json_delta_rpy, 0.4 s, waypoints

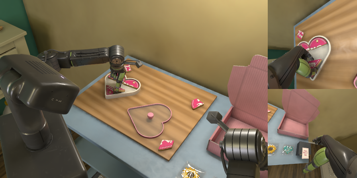R 480 -287 289, 1 1 -100, 100 0 1, 96, tips 15 -12 123, 21 106 124, 4 106 125, -13 107 122, -28 104 102. L 430 429 51, -30 -17 -94, -58 -74 32, 17, tips 15 -23 124, 15 -66 126, 7 -44 65, -10 -42 57, -22 -41 52. Base. Camera 46 -480 903, 34 67 -66, 88 -47 -1

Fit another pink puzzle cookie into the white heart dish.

{"right": {"position": {"x": -0.1, "y": 0.1, "z": 0.1}}, "left": {"position": {"x": -0.1, "y": 0.8, "z": -8.2}, "rotation": {"roll": 0.0, "pitch": 0.0, "yaw": 0.1}, "grip": 0.02, "thumb": {"thumb_x": 0.5, "thumb_y": -9.0, "thumb_z": -1.4}, "index": {"index_x": 1.4, "index_y": 8.2, "index_z": -2.5}, "middle": {"middle_x": -0.1, "middle_y": 0.0, "middle_z": 0.8}, "ring": {"ring_x": -0.2, "ring_y": -0.2, "ring_z": -0.1}, "little": {"little_x": 0.6, "little_y": 0.8, "little_z": 0.5}}}
